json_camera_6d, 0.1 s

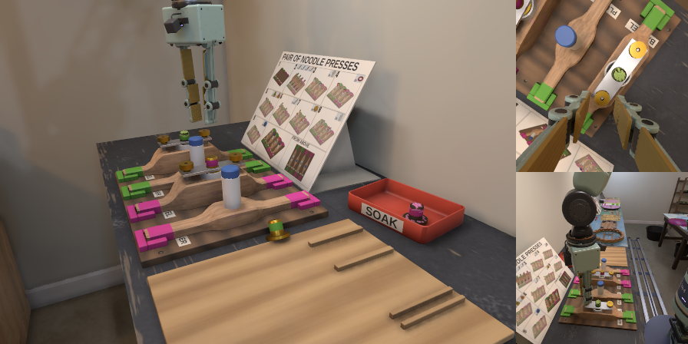R -136 -146 909, 4 93 37, -79 -20 58, 40. Camera 329, -3 -93 -37
{"arm": {"position": [-0.136, -0.146, 0.909], "rotation": [-0.608, 0.318, -0.727, -0.793, -0.197, 0.576], "gripper": 0.040}}

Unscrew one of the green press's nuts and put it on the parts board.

{"arm": {"position": [-0.136, -0.125, 0.917], "rotation": [-0.608, 0.317, -0.728, -0.793, -0.198, 0.576], "gripper": 0.040}}
